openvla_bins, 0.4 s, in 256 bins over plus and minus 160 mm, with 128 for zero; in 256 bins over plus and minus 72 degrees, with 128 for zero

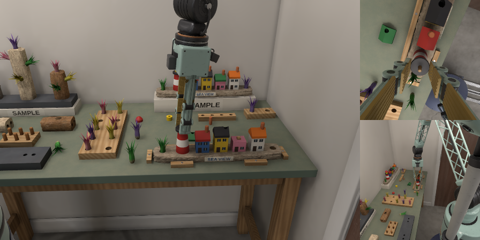R 10 7 885, -9 89 44, 22 45 -87, 42. Base. Camera 544, -1 -89 -46

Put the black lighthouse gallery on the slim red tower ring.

128 132 130 128 128 128 47 128 128 128
